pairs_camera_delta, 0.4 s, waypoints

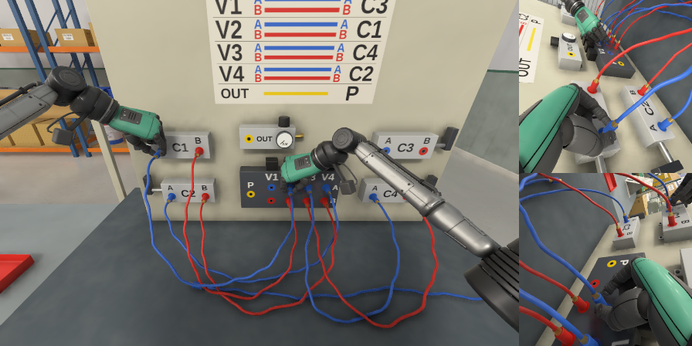R 91 49 634, -2 54 84, -100 1 -3, 1, tips 16 35 124, 16 58 126, 6 45 62, -10 43 55, -22 42 50. L -272 -54 581, -2 51 86, -100 2 -4, 1, tips 14 -36 124, 16 -59 125, 7 -45 62, -10 -43 55, -22 -42 50. Base. Head 0 22. Camera 505, 0 -89 -46

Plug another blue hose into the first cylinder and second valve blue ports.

R: position x=+2 y=-3 z=+9 rotation rx=-1.0 ry=-0.9 rz=-0.5 grip=-1 thumb thumb_x=+2 thumb_y=+32 thumb_z=-15 index index_x=+7 index_y=-34 index_z=-19 middle middle_x=+0 middle_y=+0 middle_z=+1 ring ring_x=+0 ring_y=+0 ring_z=+0 little little_x=+0 little_y=+0 little_z=+0 | L: position x=-1 y=-4 z=+7 rotation rx=-2.7 ry=-1.0 rz=-0.5 grip=-1 thumb thumb_x=+7 thumb_y=-35 thumb_z=-18 index index_x=+7 index_y=+34 index_z=-18 middle middle_x=+0 middle_y=+0 middle_z=+0 ring ring_x=+0 ring_y=+0 ring_z=+0 little little_x=+1 little_y=+1 little_z=+0 | base forward=+0 left=+0 turn_left=+0.0
